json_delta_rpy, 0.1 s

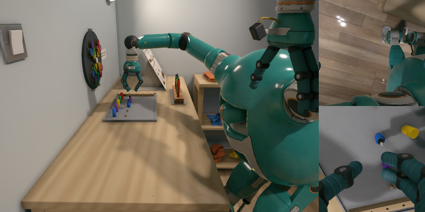R 432 -505 110, 2 -2 -100, 90 -44 3, 23, tips 0 -21 145, 12 19 146, -12 20 146. L 242 285 310, 0 0 -100, 0 -100 0, 126, tips 0 75 145, 12 -74 147, -12 -74 147. Base. Camera 580 645 441, -23 -91 -35, -97 25 0

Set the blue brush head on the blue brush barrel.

{"right": {"position": {"x": 5.8, "y": 1.5, "z": -10.3}, "rotation": {"roll": 0.2, "pitch": 0.1, "yaw": 3.5}}}
